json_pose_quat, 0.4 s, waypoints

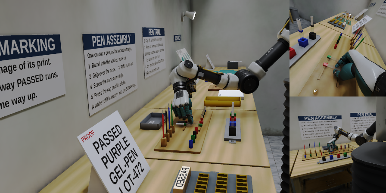R 554 -210 27, -22 22 -95, 59 80 5, 0, tips 15 35 124, 16 56 125, 6 43 72, -10 40 64, -21 39 57. Base. Camera 1095 922 394, -28 -94 -20, -95 30 -5
{"arm": {"position": [0.554, -0.210, 0.027], "rotation": [0.142, -0.305, -0.939, -0.073], "gripper": 0.000, "thumb": [0.015, 0.035, 0.124], "index": [0.016, 0.056, 0.125], "middle": [0.006, 0.043, 0.072], "ring": [-0.010, 0.040, 0.064], "little": [-0.021, 0.039, 0.057]}, "base": [0.000, 0.000, 0.000]}

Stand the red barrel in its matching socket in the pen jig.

{"arm": {"position": [0.555, -0.209, 0.047], "rotation": [0.138, -0.303, -0.940, -0.075], "gripper": 0.001, "thumb": [0.016, 0.044, 0.122], "index": [0.018, 0.049, 0.122], "middle": [0.007, 0.043, 0.068], "ring": [-0.010, 0.040, 0.059], "little": [-0.020, 0.040, 0.055]}}
